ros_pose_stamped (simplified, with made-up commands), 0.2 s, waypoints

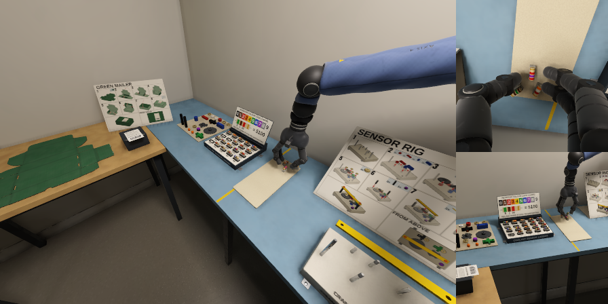R 704 -173 60, -1 0 -100, 55 83 0, 35, tips 0 -29 176, 15 28 178, -15 28 178. Camera 141 9 541, 77 13 -62, 16 -99 0
pose: {position: {x: 0.7043, y: -0.1727, z: 0.0604}, orientation: {x: -0.289, y: -0.957, z: 0.000, w: 0.004}}
gripper: {position: 0.0351}
thumb: {thumb_x: 0.0000, thumb_y: -0.0295, thumb_z: 0.1765}
index: {index_x: 0.0152, index_y: 0.0281, index_z: 0.1782}
middle: {middle_x: -0.0152, middle_y: 0.0282, middle_z: 0.1782}

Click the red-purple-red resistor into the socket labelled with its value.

pose: {position: {x: 0.7042, y: -0.1729, z: 0.0575}, orientation: {x: -0.289, y: -0.957, z: 0.000, w: 0.004}}
gripper: {position: 0.0270}
thumb: {thumb_x: 0.0000, thumb_y: -0.0250, thumb_z: 0.1764}
index: {index_x: 0.0152, index_y: 0.0236, index_z: 0.1782}
middle: {middle_x: -0.0152, middle_y: 0.0232, middle_z: 0.1782}
